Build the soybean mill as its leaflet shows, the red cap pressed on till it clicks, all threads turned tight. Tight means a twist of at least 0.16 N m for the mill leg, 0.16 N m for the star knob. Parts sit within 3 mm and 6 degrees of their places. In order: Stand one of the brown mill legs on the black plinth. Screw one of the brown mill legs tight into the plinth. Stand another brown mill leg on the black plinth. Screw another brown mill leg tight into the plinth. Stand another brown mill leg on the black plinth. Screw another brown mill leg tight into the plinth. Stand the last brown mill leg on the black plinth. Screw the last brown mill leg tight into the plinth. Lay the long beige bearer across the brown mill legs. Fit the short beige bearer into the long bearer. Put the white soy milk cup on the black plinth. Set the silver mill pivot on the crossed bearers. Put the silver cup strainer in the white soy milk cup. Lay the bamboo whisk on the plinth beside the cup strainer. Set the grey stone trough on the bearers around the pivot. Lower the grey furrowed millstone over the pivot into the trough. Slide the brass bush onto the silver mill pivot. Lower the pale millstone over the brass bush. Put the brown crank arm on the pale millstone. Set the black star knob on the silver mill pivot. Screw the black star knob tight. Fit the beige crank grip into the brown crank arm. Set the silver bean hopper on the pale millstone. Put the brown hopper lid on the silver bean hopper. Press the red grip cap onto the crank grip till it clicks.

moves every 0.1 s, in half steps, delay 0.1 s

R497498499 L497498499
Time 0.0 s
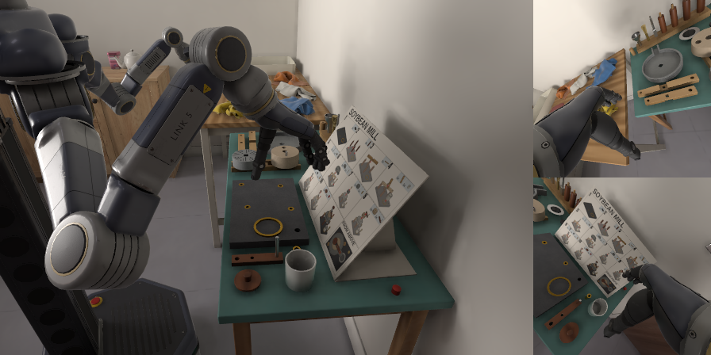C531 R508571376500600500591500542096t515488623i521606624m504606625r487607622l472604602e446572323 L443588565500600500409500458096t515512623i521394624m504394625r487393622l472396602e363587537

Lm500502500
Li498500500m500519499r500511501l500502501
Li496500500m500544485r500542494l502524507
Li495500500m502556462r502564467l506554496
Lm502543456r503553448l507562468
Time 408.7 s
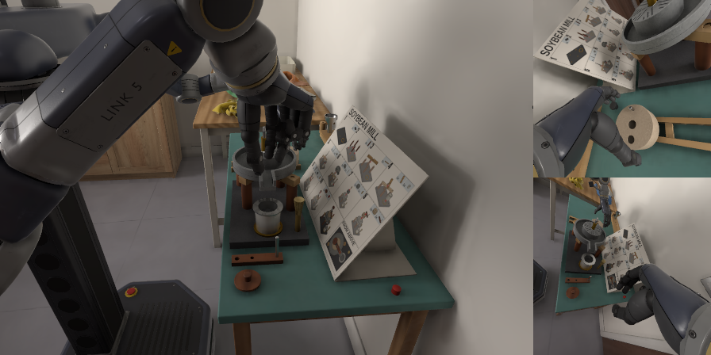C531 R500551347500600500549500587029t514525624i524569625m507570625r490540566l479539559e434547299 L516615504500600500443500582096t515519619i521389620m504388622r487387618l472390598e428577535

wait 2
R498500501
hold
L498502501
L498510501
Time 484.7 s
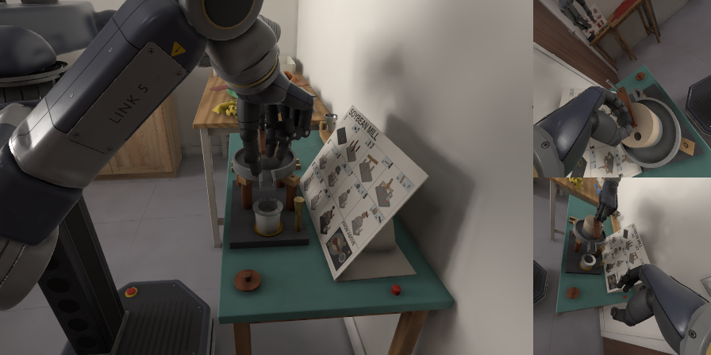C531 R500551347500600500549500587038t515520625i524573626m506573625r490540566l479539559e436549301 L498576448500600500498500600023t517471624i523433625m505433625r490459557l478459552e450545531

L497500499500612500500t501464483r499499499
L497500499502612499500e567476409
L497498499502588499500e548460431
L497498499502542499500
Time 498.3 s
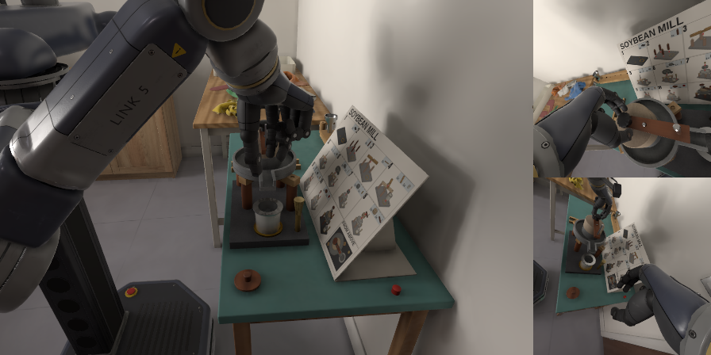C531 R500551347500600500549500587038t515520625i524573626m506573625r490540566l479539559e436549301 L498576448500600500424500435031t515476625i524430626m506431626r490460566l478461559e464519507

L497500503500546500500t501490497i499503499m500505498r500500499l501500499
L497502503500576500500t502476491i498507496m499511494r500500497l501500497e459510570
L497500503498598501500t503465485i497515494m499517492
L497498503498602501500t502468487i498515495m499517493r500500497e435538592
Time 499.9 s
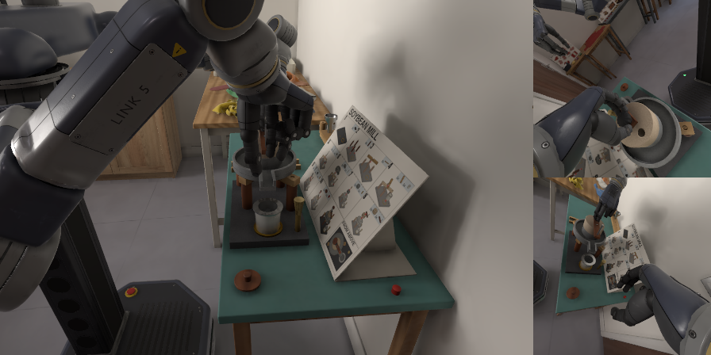C531 R500551347500600500549500587038t515520625i524573626m506573625r490540566l479539559e436550301 L498576448500600499536501593023t517471624i524433625m507432625r490458557l478459552e456547524

L497498499502592499500e551458427
L497498499503546501500
L496498502
L495498502502502499500
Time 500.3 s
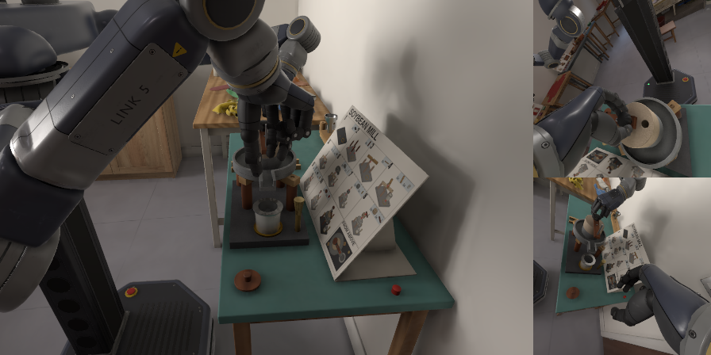C531 R500551347500600500549500587038t515520625i524573626m506573625r490540566l479539559e436549301 L498576448499600499578501562024t516471624i524433625m507433625r490458556l478458551e466541511

L496498502t500467485i498517495m499519492r500499499l500500499
Lt499474490i498513496m499515494
L496498502500498500500t499486495i499507498m499508497
L496498502t501498500i499500500m500501500r500501501l500500501
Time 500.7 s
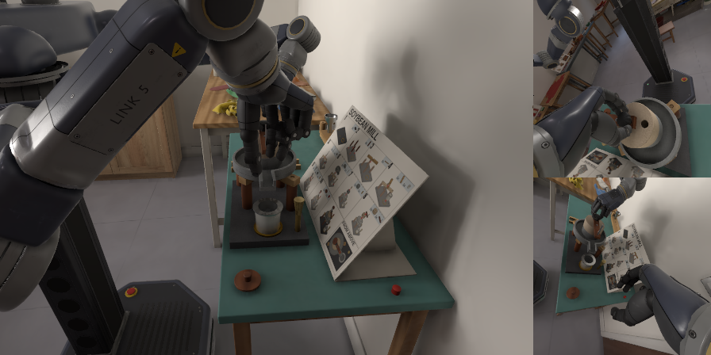C531 R500551347500600500549500587038t515520625i524573626m506573625r490540566l479539559e436549301 L498576448500600500578500562024t515472624i524433625m507432625r490457556l478458551e466541510

L498498501500486500500t501501500i500498500m500499500r500501501
L498498501500464500500t501501500i500497500m501497500e484500529
L497500503500440500500t500502500i500496500m500496500
L495500504500414500500t500505500i500495500m500496500r500501502l501500501e452504569
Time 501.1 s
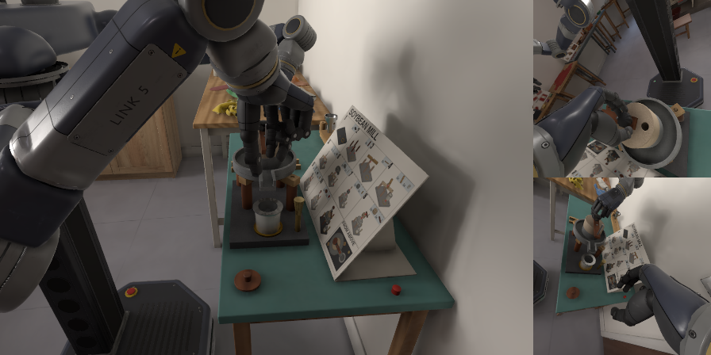C531 R500551347500600500549500587038t515520625i524573626m506573625r490540566l479539559e436549301 L498576448500600500565500576029t516474624i524430625m507430625r490458557l478458552e464541514

L497498503499394498500t500505500m500498500r500503503l501501503
L497498503499388498500t500503500i500499500r500501506l500501503e430486574
L496498502499392498500i499501500r500501504l500502505
L496498502500400500500r500501503l500500503e444446542
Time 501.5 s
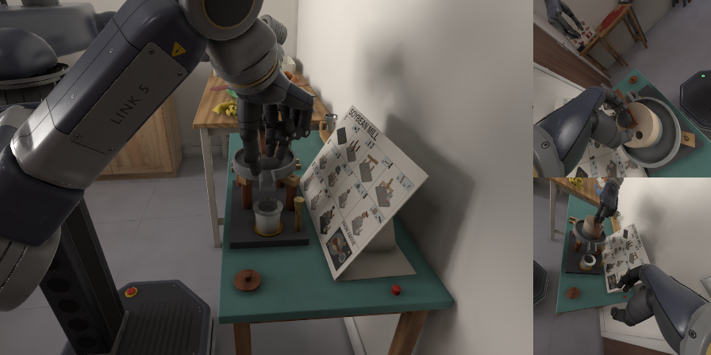C531 R500551347500600500549500587038t515520625i524573626m506573625r490540566l479539559e436550301 L498576448500600501492499600037t516479624i524427625m507427625r490460561l478459554e451540530

L497498499499406498500r500500502
L497500499499414498500r500500502l501500502e476454510
L496500500497418499500r500500502e499492498
L498498501498418501500r500500502l500500501e523522488
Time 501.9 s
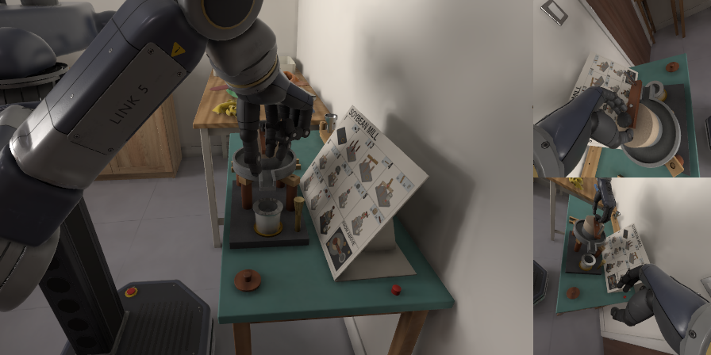C531 R500551347500600500549500587038t515520625i524573626m506573625r490540566l479539559e436550301 L498576448500600501430499572036t516479624i523428625m507427625r490460564l478460558e442528536

L498498501500414500500l500501501e544528472
L499500498500408500500r500499501
L499500498500400500500
L497498499502392499500
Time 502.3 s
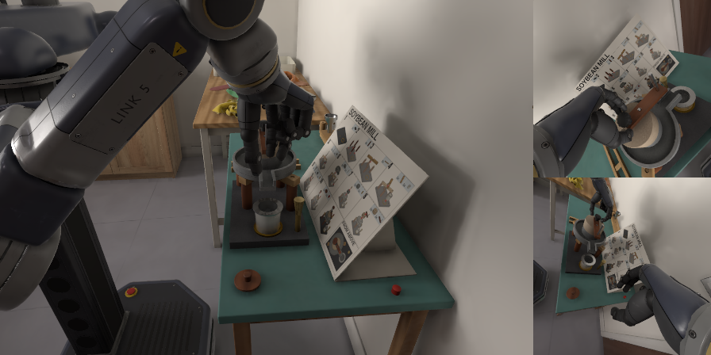C531 R500551347500600500549500587038t515520625i524573626m506573625r490540566l479539559e436550301 L498576448499600499401499513036t516479624i523428625m507427625r491460565l479461559e450531530

L498498501502388499500e571462397
L498498501503390501500e555450395
L498498501503426501500e531460425
L496496502503470501500
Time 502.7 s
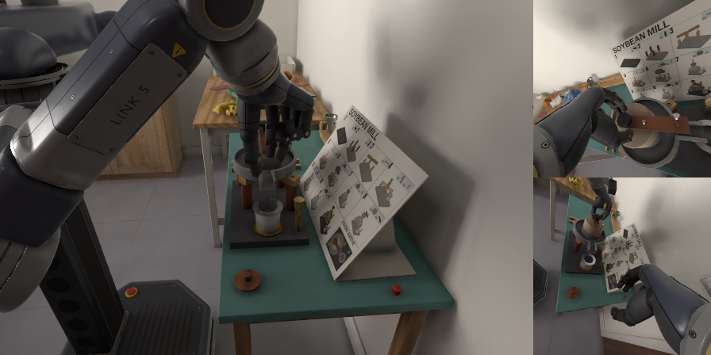C531 R500551347500600500549500587038t515520625i524573626m506573625r490540566l479539559e436550301 L498576447500600499421500438036t516479624i523428625m507427625r491460566l479461559e463521510

hold
hold
hold
hold
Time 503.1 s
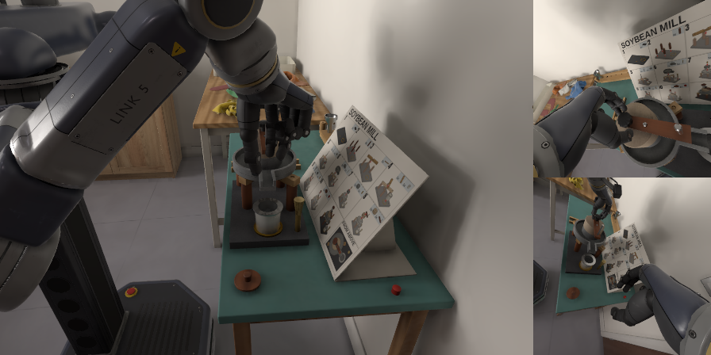C531 R500551347500600500549500587038t515520625i524573626m506573625r490540566l479539559e436550301 L498576448500600500425500433036t516479624i523428625m507427625r491460566l479461559e464519506

L498500501500504500500t499494500i500505500m500507500
L498500501500510500500t499489500i500511500m500511500
L497500503500526500500t500495500i500505500m500505500
L497500503500546500500t501489497i500503499m499504498r500500499e477500543
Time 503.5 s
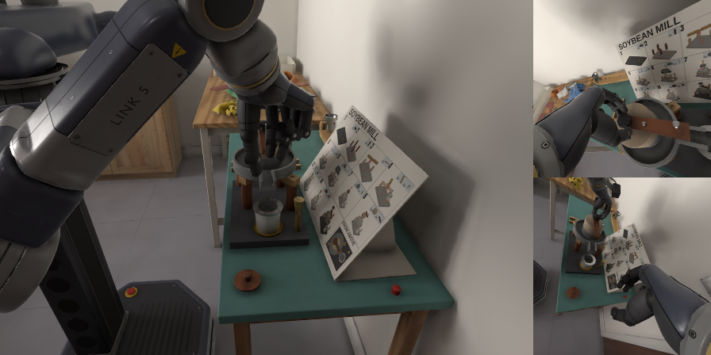C531 R500551347500600500549500587038t515520625i524573626m506573625r490540566l479539559e436550301 L498576448500600501421500438027t515475625i524433625m507433626r491460566l479461559e464519507

L497500503498576501500t503474490i499509496m499510494r499500497l501499498
L496500502498598501500t504461482i498518493m499518491e442526593
L497500503499602498500r500500497l501500497
L497498503499600498500i497520494m499520492r500500497l500500498e434536579
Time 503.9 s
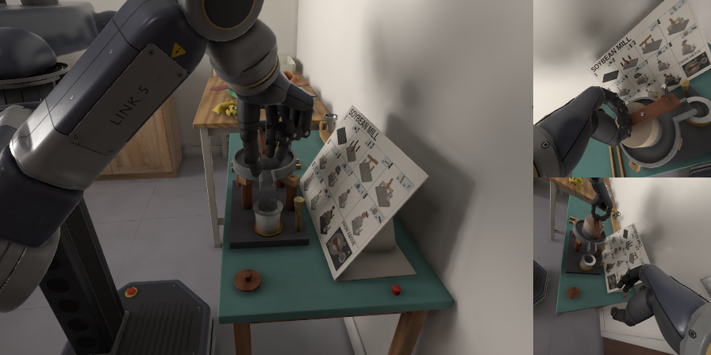C531 R500551347500600500549500587038t515520625i524573626m506573625r490540566l479539559e436550301 L498576448499600501400499494023t517471623i524433625m506433625r490460563l479460557e456522521

L499498503498594501500t502464484l500500498
L500498500498590501500r500500497l500500498e462552543
L498498501497586499500i497520493l501499498
L499498503497586499500r500499497l501499498
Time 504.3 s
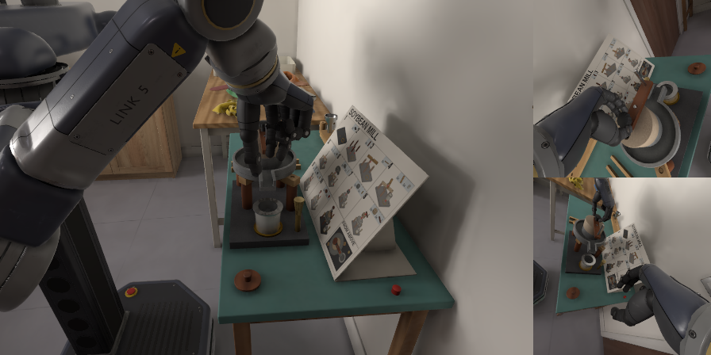C531 R500551347500600500549500587038t515520625i524573626m506573625r490540566l479539559e436550301 L498576448500600501420499561023t517471624i524433625m505434625r490460560l479460555e445531534

Re503500501 L499500503498586501500e513550494
L500500500500590500500r500499498l500500498
L500500500500600500500e545538463
L498500501500606500500
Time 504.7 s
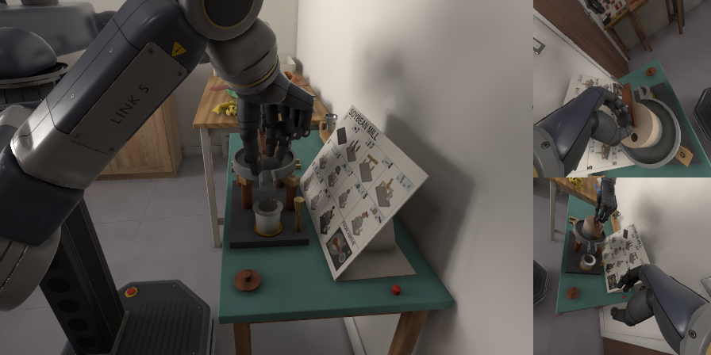C531 R500551347500600500549500587038t515520625i524573626m506573625r490540566l479539559e436550301 L498576448500600500476500597023t517471624i523433625m505434625r490459558l479459552e447543534

L498500501500610500500t501464483r499499499l500499499
L498500501502612499500e569496419
L499500498502612499500e566474412
L497498499500592500500t500464483r500499499e549460428
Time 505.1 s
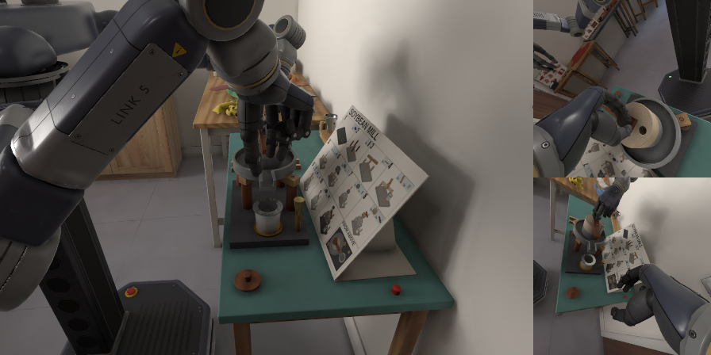C531 R500551347500600500549500587038t515520625i524573626m506573625r490540566l479539559e436550301 L498576448500600500555500583023t516471624i523433625m505434625r490458557l478459551e460546520

L498498501500548500500
hold
L496498502
hold
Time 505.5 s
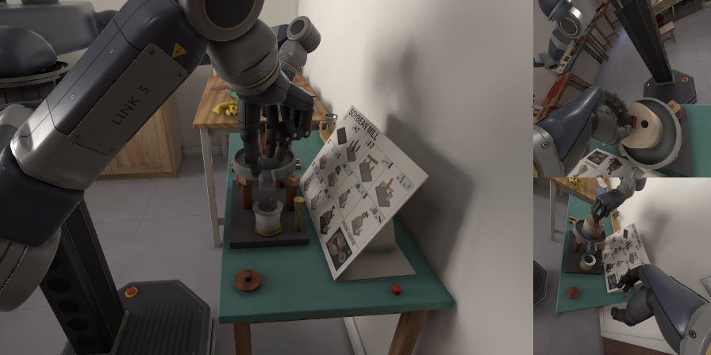C531 R500551347500600500549500587038t515520625i524573626m506573625r490540566l479539559e436550301 L498576448499600499579501562023t515471624i523433625m505433625r490457556l478458551e466541511

Lt500479493i499511497m501511496
L498498501502498499500t500498500i500501500m500501500
L498498501502486499500t500501500i500499500m500499500
L496500502500464500500t500502500i500497500m499498500e483504531
